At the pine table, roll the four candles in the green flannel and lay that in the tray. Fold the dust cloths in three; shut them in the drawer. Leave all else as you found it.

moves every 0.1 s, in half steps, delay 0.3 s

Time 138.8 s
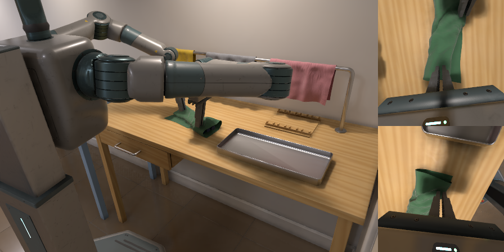C529 R504644519486598510440500420007e557568441 L486644561514598489439500420008e400540575

L498502498502500500497
L498500498
hold
L498500500500500500508
hold
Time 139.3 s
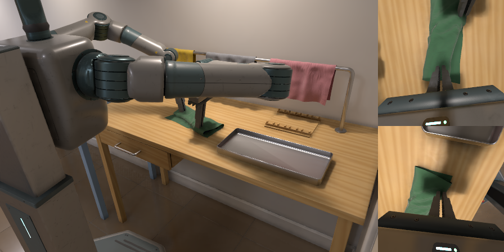C529 R504645520486598510440500420007e557569441 L486646561514598489439500420001e400541575

hold
L498500498500500500497
hold
R500500502 L498500498500500500508
R506500506
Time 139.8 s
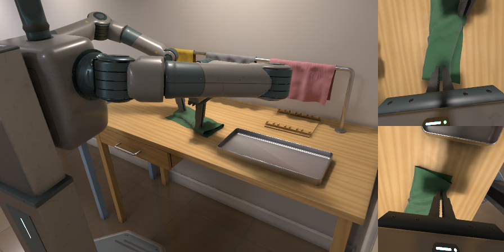C529 R504645520486598510440500420007e557569441 L486646561514598489439500420007e400540575

R513502511
R519500515 L498502498
R523500519
R525500519
R525500521
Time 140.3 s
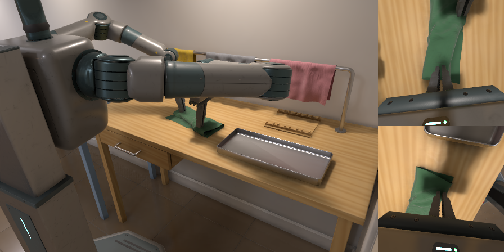C529 R505645521486598510440500420007e557569441 L486646561514598489440500420007e401540575

R525500521
R525500521
R525500521
R525500521
R523498519e499494512
